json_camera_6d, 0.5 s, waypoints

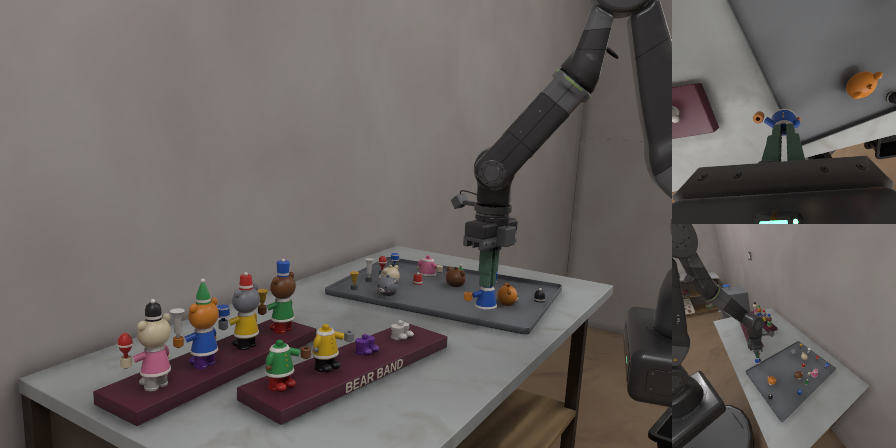R 298 110 1256, -2 98 21, 75 -13 65, 7. Base. Camera 458, 2 -98 -21
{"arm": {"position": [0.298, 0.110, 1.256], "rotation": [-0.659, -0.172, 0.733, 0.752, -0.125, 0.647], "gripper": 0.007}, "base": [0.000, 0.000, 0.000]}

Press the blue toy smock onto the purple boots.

{"arm": {"position": [0.227, 0.108, 1.199], "rotation": [-0.998, -0.008, -0.058, -0.055, -0.208, 0.977], "gripper": 0.000}, "base": [0.000, 0.000, 0.000]}
